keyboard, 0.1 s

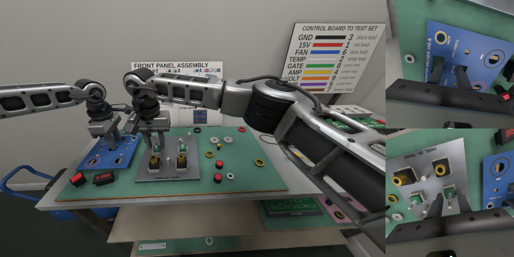R -125 308 315, 0 100 0, -100 0 -5, 33. L -297 347 364, 0 100 0, 5 0 -100, 31. Base. Camera 377, 0 60 80, 100 0 0

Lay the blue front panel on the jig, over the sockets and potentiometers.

R> d1 r11 w1 L> r1 x9
